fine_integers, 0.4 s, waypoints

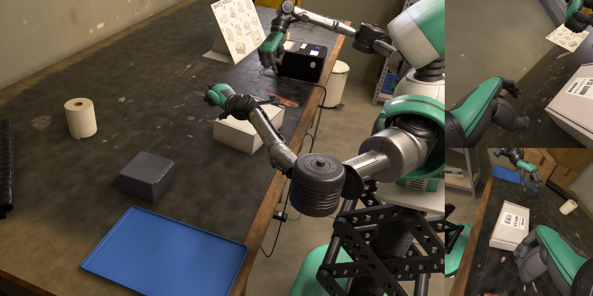R 532 -199 183, -26 -2 -97, 31 95 -10, 0, tips 21 44 80, 17 48 124, 6 44 74, -10 40 66, -22 38 60. L 590 138 169, 49 -31 -81, -69 43 -58, 52, tips 15 -13 125, 24 -80 125, 6 -81 125, -10 -40 66, -21 -39 60. Base. Camera 117 1040 748, 36 -73 -59, -88 -48 5
53221,-19886,18261,-4677,-28491,925,0,2123,4389,8043,1722,4776,12450,599,4381,7420,-1028,4031,6624,-2219,3848,6011,59017,13808,16938,-13346,23941,-7661,5220,1484,-1312,12461,2357,-8007,12545,638,-8059,12544,-959,-3992,6641,-2095,-3882,5975,0,0,0

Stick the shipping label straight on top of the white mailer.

done
